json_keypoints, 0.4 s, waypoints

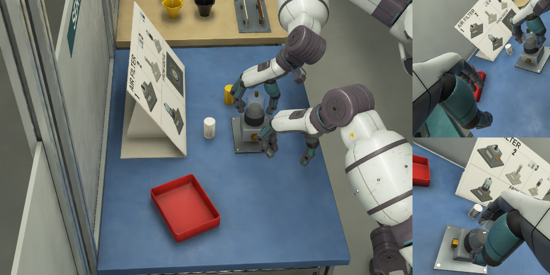R 632 38 971, -1 2 -100, 100 -9 -1, 60, tips 21 18 153, 30 98 155, 6 98 155. L 545 319 1086, 0 1 -100, -93 37 1, 60, tips 21 -17 153, 30 -98 155, 6 -98 154. Camera 645 1312 2126, 7 -70 -71, -99 -11 1
{"right": {"points": [632.7, 35.5, 1090.8, 592.0, 41.4, 971.1, 672.1, 33.9, 970.5], "thumb": [21.5, 17.5, 153.3], "index": [30.0, 98.5, 154.9], "middle": [6.2, 98.3, 154.9]}, "left": {"points": [546.1, 318.1, 1205.9, 508.1, 333.5, 1086.2, 582.9, 304.1, 1085.7], "thumb": [21.3, -17.5, 153.1], "index": [29.7, -98.0, 154.9], "middle": [6.0, -98.4, 154.2]}}

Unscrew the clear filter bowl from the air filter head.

{"right": {"points": [635.9, 35.9, 1091.4, 614.9, 70.2, 971.3, 656.7, 1.1, 971.4], "thumb": [21.3, 17.9, 153.3], "index": [30.0, 97.9, 154.9]}, "left": {"points": [546.8, 318.2, 1205.5, 508.7, 333.4, 1085.7, 583.7, 304.0, 1085.2], "thumb": [20.7, -17.3, 153.2], "index": [29.7, -98.3, 154.9], "middle": [6.0, -98.5, 154.0]}}
